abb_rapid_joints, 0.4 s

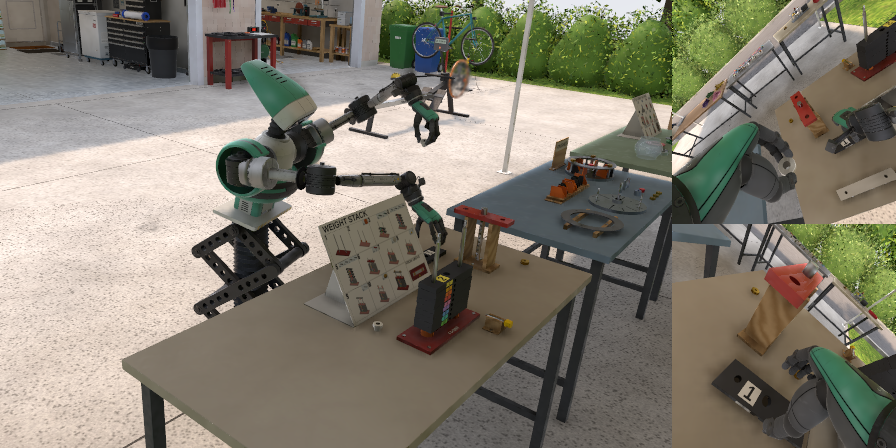R joints 105 4 -100 63 62 -69 76, 664 54 81, 1 2 -100, 99 -14 1, 76, tips 15 1 124, 21 93 125, 3 92 126, -12 93 122, -27 91 108. L joints 139 52 -93 89 95 -84 29, 559 223 383, 0 0 -100, -98 18 0, 20, tips 15 -30 124, 24 -64 126, 6 -65 125, -10 -43 56, -22 -42 51. Torso joints 185. Base. Camera 1161 -1909 907, -37 85 -37, 91 42 5
T_ROB_R: MoveAbsJ [105.4,4.0,-100.4,63.2,62.2,-69.0,76.1], vmax, fine, tool0;
T_ROB_R: g_MoveTo 76.1;
T_ROB_R: Set_thumb [15.1,1.1,124.3];
T_ROB_R: Set_index [21.1,92.5,125.5];
T_ROB_R: Set_middle [3.5,91.9,125.6];
T_ROB_R: Set_ring [-12.4,92.7,121.7];
T_ROB_R: Set_little [-27.2,91.3,108.4];
T_ROB_L: MoveAbsJ [138.9,51.8,-92.5,89.4,95.5,-84.5,29.1], vmax, fine, tool0;
T_ROB_L: g_MoveTo 19.9;
T_ROB_L: Set_thumb [15.5,-29.9,123.9];
T_ROB_L: Set_index [24.3,-64.1,125.6];
T_ROB_L: Set_middle [5.8,-65.4,125.0];
T_ROB_L: Set_ring [-9.9,-43.1,55.8];
T_ROB_L: Set_little [-21.8,-42.0,51.0];
Set_torso [185.4];
Set_base [0.0,0.0,0.0];

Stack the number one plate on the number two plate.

T_ROB_R: MoveAbsJ [104.2,4.0,-100.9,63.2,60.9,-68.1,76.8], vmax, fine, tool0;
T_ROB_R: g_MoveTo 76.4;
T_ROB_R: Set_thumb [15.1,0.8,124.2];
T_ROB_R: Set_index [21.1,92.7,125.5];
T_ROB_R: Set_middle [3.5,92.0,125.6];
T_ROB_R: Set_ring [-12.4,92.8,121.7];
T_ROB_R: Set_little [-27.8,94.2,107.2];
T_ROB_L: MoveAbsJ [138.9,51.8,-92.5,89.4,95.5,-84.4,29.1], vmax, fine, tool0;
T_ROB_L: g_MoveTo 5.5;
T_ROB_L: Set_thumb [15.5,-38.9,121.9];
T_ROB_L: Set_index [23.9,-60.0,124.5];
T_ROB_L: Set_middle [6.5,-61.1,123.7];
T_ROB_L: Set_ring [-10.0,-43.4,55.6];
T_ROB_L: Set_little [-21.2,-41.3,51.6];
Set_base [0.0,0.1,0.0];
